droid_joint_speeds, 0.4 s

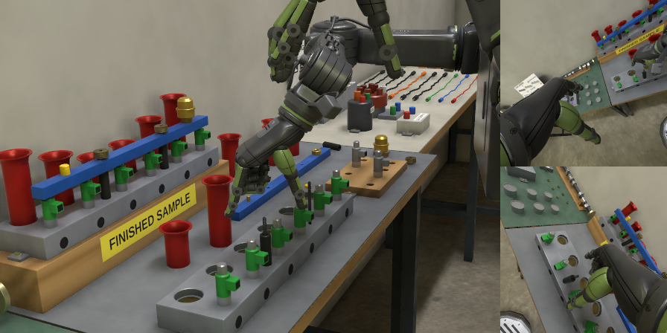R joints 93 0 -90 99 57 -82 80, 424 146 140, -1 -1 -100, 93 36 -2, 69, tips 15 -12 123, 16 103 125, 6 42 78, -10 40 66, -21 39 60. L joints 122 85 -57 118 104 -115 36, 282 383 396, 0 0 -100, -100 0 0, 96, tips 15 12 123, 21 -106 124, 4 -106 125, -13 -107 122, -28 -104 102. Torso joints 415. Base. Camera 197 1100 519, 24 -92 -30, -97 -24 -4

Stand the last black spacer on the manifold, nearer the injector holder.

[0.01, 0.00, 0.01, 0.00, 0.01, -0.01, 0.00, 0.35, -0.001, 0.025, 0.001, 0.000, -0.025, 0.004, 0.000, 0.003, -0.004, 0.000, 0.000, 0.000, 0.000, 0.000, 0.000, 0.00, 0.00, 0.00, 0.00, 0.00, 0.00, 0.00, 0.00, 0.000, 0.000, 0.000, 0.000, 0.000, 0.000, 0.000, 0.000, 0.000, 0.000, 0.000, 0.000, 0.000, 0.000, 0.000, 0.000, 0.000, 0.000, 0.000]
